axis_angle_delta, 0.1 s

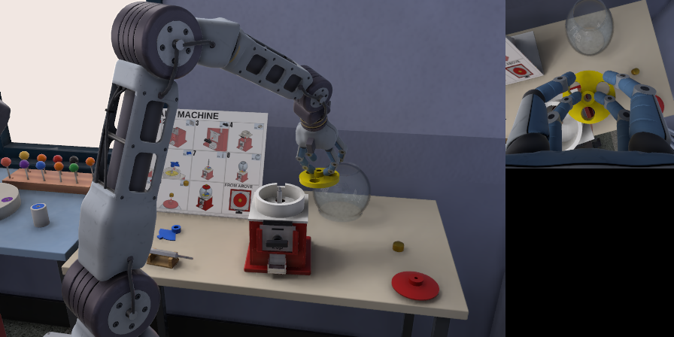R 827 -317 234, 48 -12 -87, -23 -97 1, 39, tips 18 -28 147, 18 28 147, -18 14 147, -18 -21 149. Base. Camera -308 -373 728, 89 18 -41, 19 -98 -1

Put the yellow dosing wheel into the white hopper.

position: -2.6 4.8 1.2; rotation: 0.05 0.05 1.00 9.5; gripper: 4.0; thumb: 0.0 0.0 0.0; index: 0.0 0.0 0.0; middle: 0.0 -1.5 -0.6; ring: 0.0 1.3 -0.4
base: 0.0 0.0 0.0
